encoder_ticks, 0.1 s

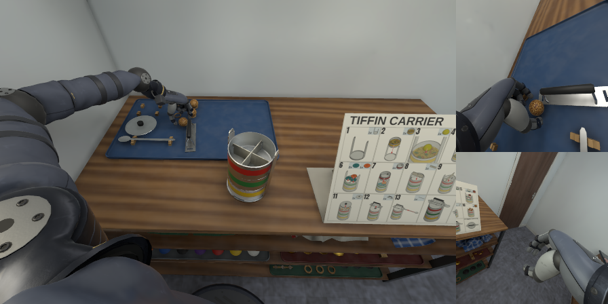R joints -43 48 113 129 86 -101 21, 208 -550 323, 35 -1 -94, 80 -52 30, 26, tips 15 26 124, 24 67 125, 6 67 125, -10 40 66, -21 39 59. L joints 79 75 -94 75 112 -43 -35, 564 504 40, 0 0 -100, -92 40 0, 31, tips 15 -15 125, 15 -78 126, 6 -44 74, -10 -40 66, -22 -39 59. Torso joints 623. Head 30 49. Camera 118 39 542, 57 33 -75, 50 -87 0
1563,2598,3337,3513,3024,895,2290,26,15,26,124,24,67,125,6,67,125,-10,40,66,-21,39,59,2946,2899,983,2897,3322,1562,1648,31,15,-15,125,15,-78,126,6,-44,74,-10,-40,66,-22,-39,59,623,2387,2601

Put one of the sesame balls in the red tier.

1563,2598,3337,3513,3024,895,2290,26,15,25,124,24,66,125,6,67,126,-10,40,66,-21,39,59,2938,2897,983,2893,3326,1570,1643,31,15,-16,125,15,-78,125,6,-44,74,-10,-40,66,-22,-39,59,623,2387,2601
